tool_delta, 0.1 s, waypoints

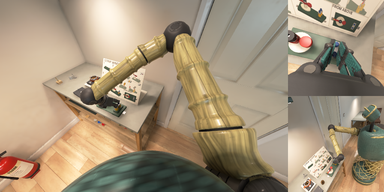R -206 529 456, 27 81 52, 89 -1 -46, 15. Base. Camera 635, 0 71 70, 100 0 0

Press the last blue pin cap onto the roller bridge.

R497500505500500500492 B500500500
